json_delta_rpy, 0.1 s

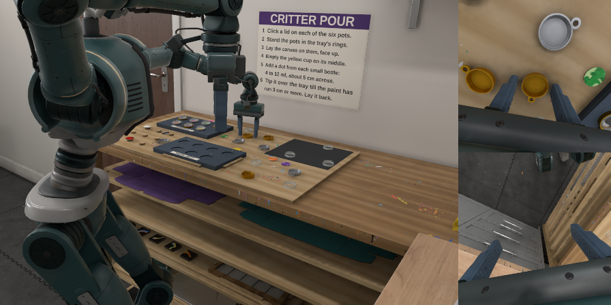R 325 -261 302, 0 0 -100, 0 100 0, 110. L 461 520 29, 0 0 -100, -91 41 0, 53. Base. Camera 300 -1020 500, 5 94 -34, 100 -5 2

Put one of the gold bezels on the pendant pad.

{"left": {"grip": 0.35}}
